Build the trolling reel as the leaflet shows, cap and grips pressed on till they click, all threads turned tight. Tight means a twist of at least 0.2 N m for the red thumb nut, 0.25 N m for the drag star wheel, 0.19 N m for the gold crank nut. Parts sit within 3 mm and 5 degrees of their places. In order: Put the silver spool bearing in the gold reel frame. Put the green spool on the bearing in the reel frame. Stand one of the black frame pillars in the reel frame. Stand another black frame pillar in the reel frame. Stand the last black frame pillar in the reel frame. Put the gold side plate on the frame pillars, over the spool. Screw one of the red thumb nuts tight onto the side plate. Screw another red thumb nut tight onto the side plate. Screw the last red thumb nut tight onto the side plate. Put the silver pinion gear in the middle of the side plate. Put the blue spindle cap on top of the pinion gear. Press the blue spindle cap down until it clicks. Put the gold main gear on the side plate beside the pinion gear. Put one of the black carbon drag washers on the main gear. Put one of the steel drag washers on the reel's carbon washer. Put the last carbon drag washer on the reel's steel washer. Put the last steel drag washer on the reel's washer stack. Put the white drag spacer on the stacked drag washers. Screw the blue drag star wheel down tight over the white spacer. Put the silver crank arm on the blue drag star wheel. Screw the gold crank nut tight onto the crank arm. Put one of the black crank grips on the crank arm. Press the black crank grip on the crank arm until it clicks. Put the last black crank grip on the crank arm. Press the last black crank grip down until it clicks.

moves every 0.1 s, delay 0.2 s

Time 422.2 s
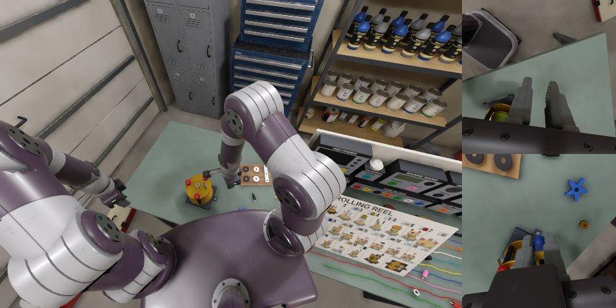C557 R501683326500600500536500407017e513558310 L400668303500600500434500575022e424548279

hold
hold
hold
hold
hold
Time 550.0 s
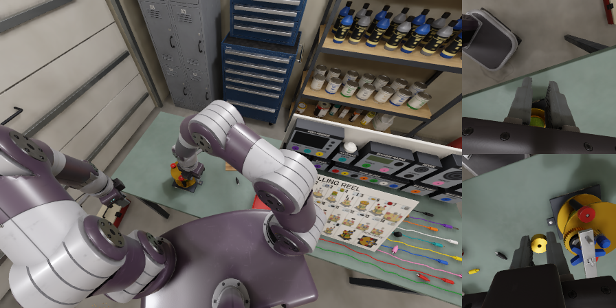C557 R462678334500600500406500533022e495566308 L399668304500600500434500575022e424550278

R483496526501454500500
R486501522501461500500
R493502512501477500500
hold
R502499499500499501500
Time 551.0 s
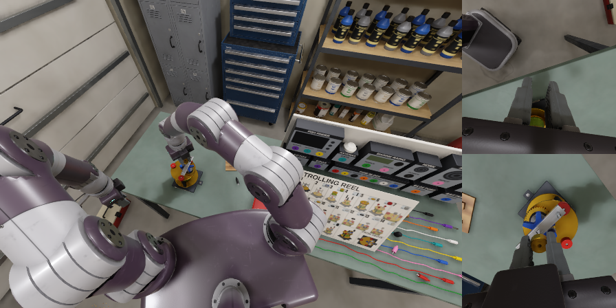C557 R451671350500600500418500443022e492571314 L399667304500600500434500575022e424549278

R502509499
R502508499
R501508499
R501507499
R501504499
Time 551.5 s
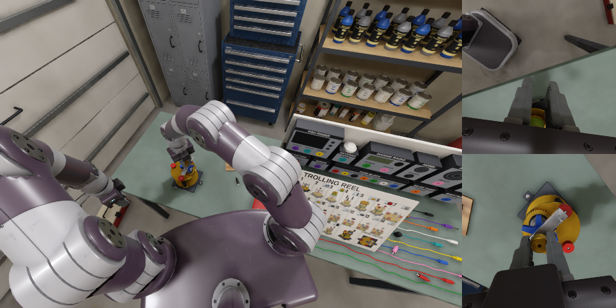C557 R452675349500600500418500443022e492573315 L399667304500600500434500575022e424549278

hold
hold
R501500499500525500500
R501500499500550500500
R500500499500559501500
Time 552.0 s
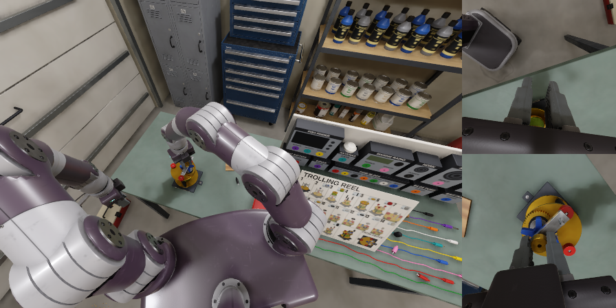C557 R451677349500600500418500443022e491574315 L399667304500600500434500575022e424550278

R500500499500560501500
R500500499500560501500
R500500499499560501500
R500500500499560501500
R500500500500561501500
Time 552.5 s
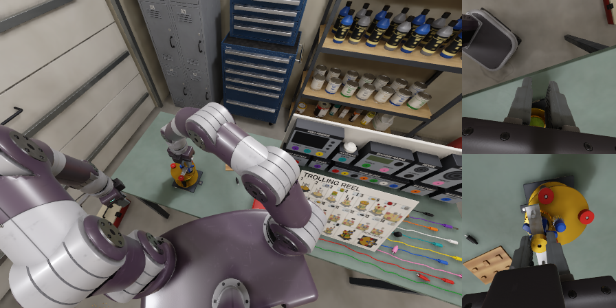C557 R451677349500600500409500541022e491574315 L399667304500600500434500575022e424550278

R500500500500561501500
R500500500500560501500
R501500500500560501500
R501500500500560501500
R501500500500560501500
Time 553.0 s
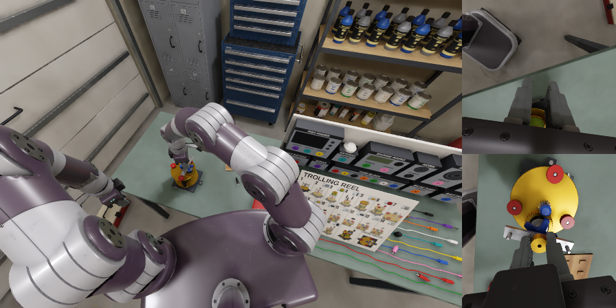C557 R451677350501600500497500600022e490575315 L399667304500600500434500575022e424550278

R501500500500560501500
R501500500500560501500
R501500500500560501500
R501500500500560501500
R501500500500560502500
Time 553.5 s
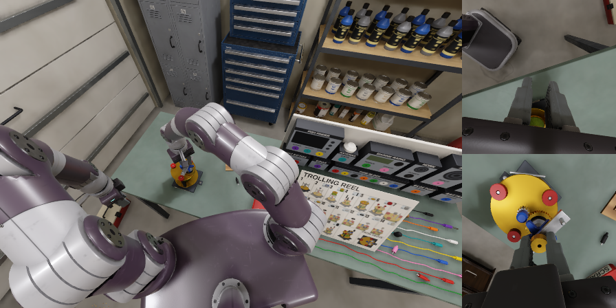C557 R451677350501600500588499547022e490575315 L399667304500600500434500575022e424550278

R501500500500560502500
R501500499500561501500
R501500499500560501500
R501500499500560501500
R501500499500560501500
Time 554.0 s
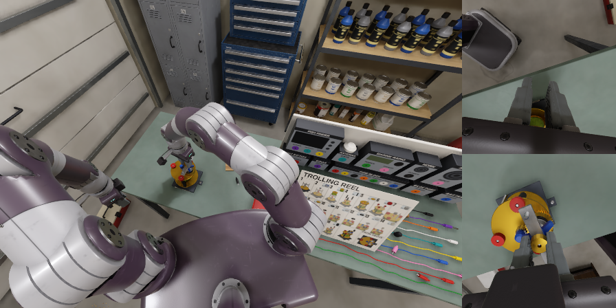C557 R451677350501600500580499441022e491575316 L399667304500600500434500575022e424550278

R501500499500560501500
R501500499500560501500
R501500499500556501500
R501500499500535501500
R501499499501513501500
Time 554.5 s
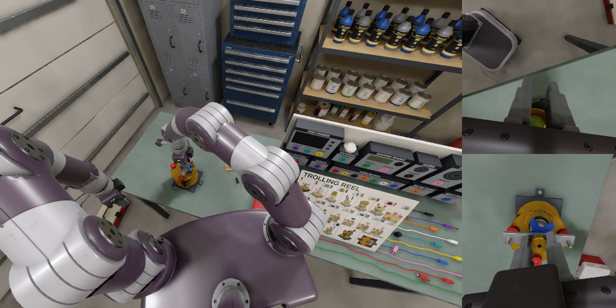C557 R452678350501600499482500402022e491574315 L399667304500600500434500575022e424550278

hold
hold
R500499500500476500510
R500499500500453500509
R500500500501444500500
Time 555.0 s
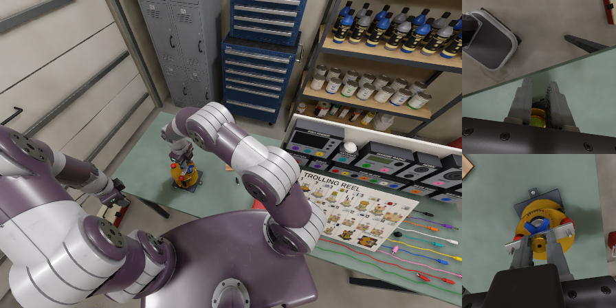C557 R452678349500600500452500412022e491574315 L399667304500600500434500575022e424550278

R501500499501443500500
R502499499500443500500
R502499499500444500500
R501499499501444500500
R501499499501443499500
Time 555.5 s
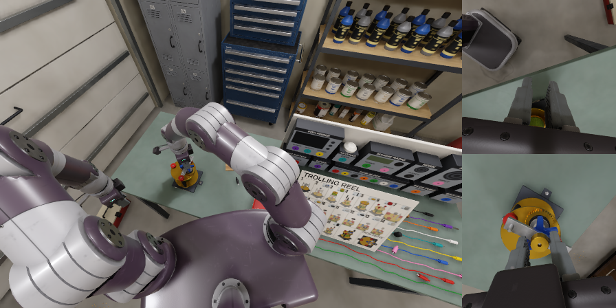C557 R451678350500600500546500411031e491574315 L399667304500600500434500575022e424549278

R501499499500443499500
R501499499500443500500
R502499500500444500500
R502499500500444500500
R501499499501443500500
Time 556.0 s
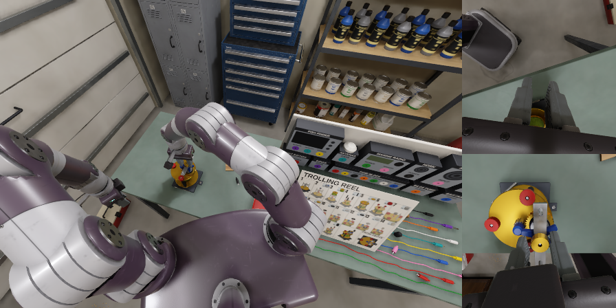C557 R451678350500600500600500497031e491574315 L399667304500600500434500575022e424549278

R501499499501443500500
R501499499501443499500
R501499499500444499500
R501499499500444500500
R502499499500443500500
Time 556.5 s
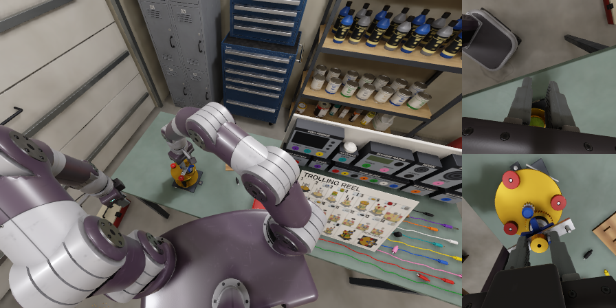C557 R451678350500600500552500585031e491574315 L399667304500600500434500575022e424549278

R502499499501443500500
R501499499501444500500
R501499499501444500500
R501499500501443500500
R501499500501443499500
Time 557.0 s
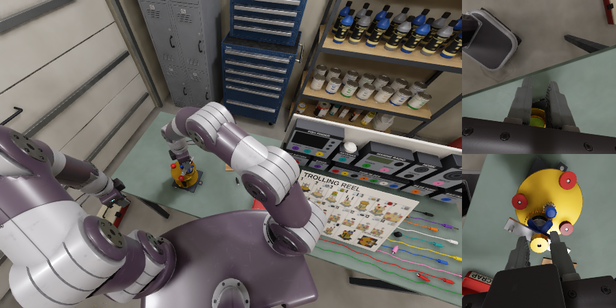C557 R451678350500600500452500588031e491574315 L399667304500600500434500575022e424549278

R501499499500444499500
R501500499500444500500
R502500499500447500500
R502499499500467500500
R501499499500488500500
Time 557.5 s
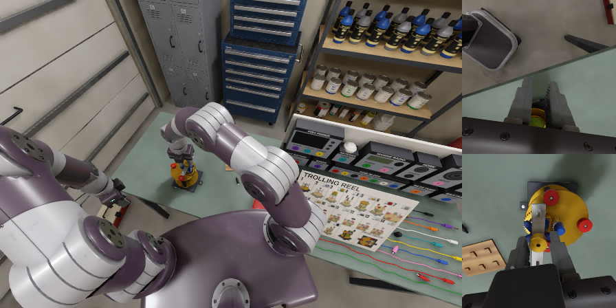C557 R451678350500600500400500501031e491574315 L399667304500600500434500575022e424549278

hold
hold
R502499499500500501483
hold
hold
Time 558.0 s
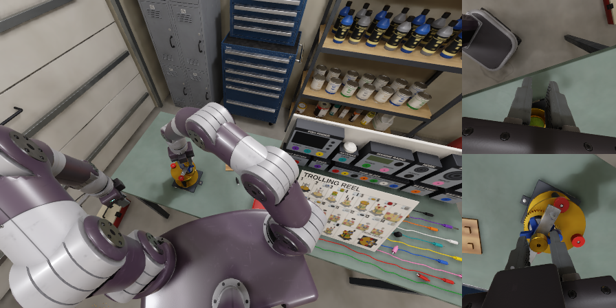C557 R451678350500600500404500471031e491575315 L399667304500600500434500575022e424549278

hold
R501499500501504500500
R501499499500524500500
R501499499500545500500
R502499499500555500500
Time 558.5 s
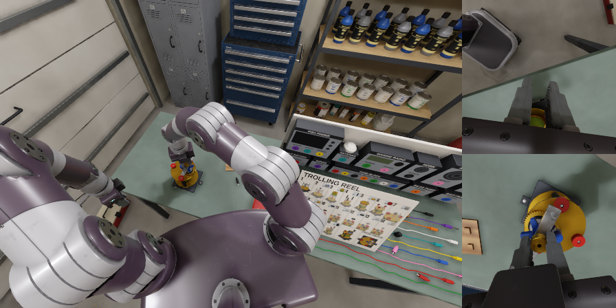C557 R451678350500600500404500473022e491574315 L399667304500600500434500575022e424549278

R502499499500556501500
R502499499500556501500
R502499499500557501500
R501499499500557501500
R501499499500557501500
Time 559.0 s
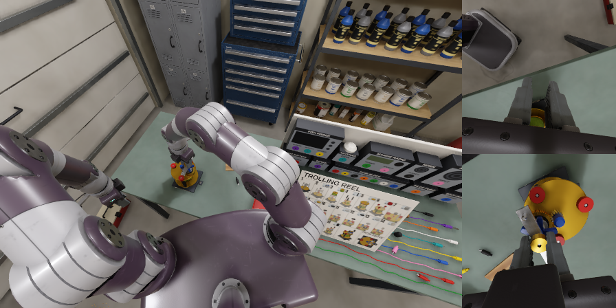C557 R452678350500600500422500563022e491574315 L399668304500600500434500575022e425549278

R501499499499556501500
R502499499499556501500
R502498499500557500500
R502498499499557500500
R502498499499557501500
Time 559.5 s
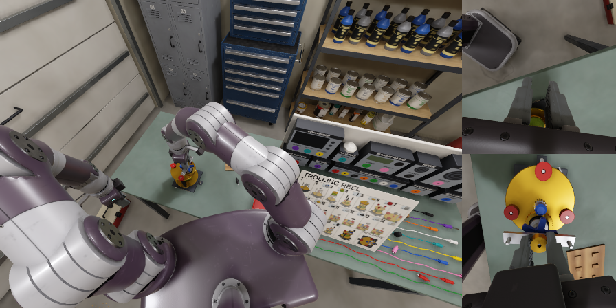C557 R451678350500600500517500599022e491574315 L399667304500600500434500575022e424549278

R502498499500557501500
R502498499500556501500
R501498499499556501500
R501498499499557501500
R501498499500557501500
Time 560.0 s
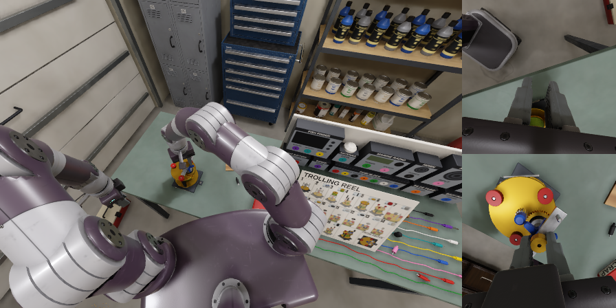C557 R452678349501600500594499534022e491574315 L400668304500600500434500575022e425549278

R502498499500557501500
R502498499500557501500
R502498499500556501500
R502498499500556501500
R502498499500557501500
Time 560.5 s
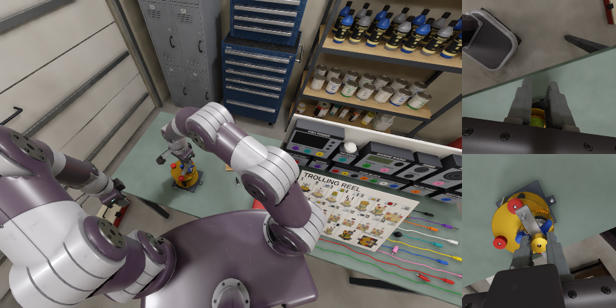C557 R452678349500600500575499434022e491574315 L400668304500600500434500575022e425549278

R502498499500557501500
R502498499500557500500
R502498499500553500500
R502498499500533500500
R502498499500512500500
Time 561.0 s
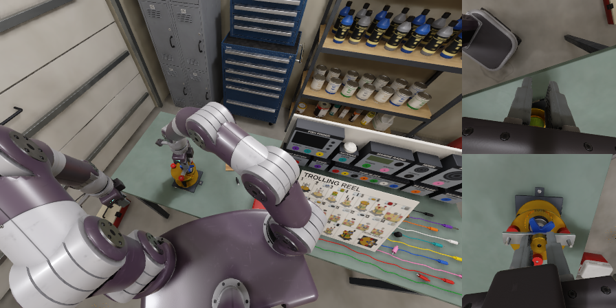C557 R452678349500600500480500402022e491574315 L400668304500600500434500575022e425549278

hold
hold
R502498499500476500510
R502498499500452500509
R501498499500443500500
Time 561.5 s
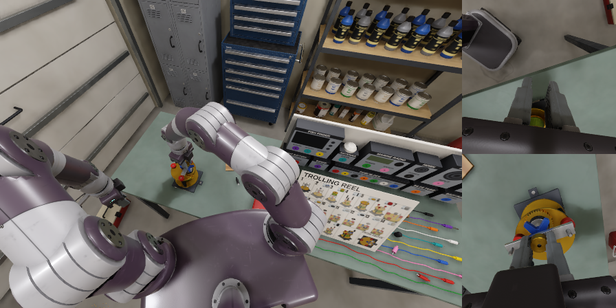C557 R452678349500600500452500412022e491574315 L400668304500600500434500575022e425549278

R501499500500443500500
R501500500500443500500
R501500499501443500500
R501499499501444500500
R501499499500444499500
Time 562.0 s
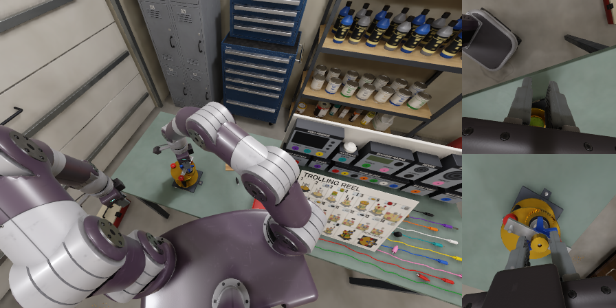C557 R451678350500600500546500411031e491574315 L399668304500600500434500575022e424550278

R502499499500443499500
R502499499500443500500
R501499499500444500500
R501499499501444500500
R501499499501443500500
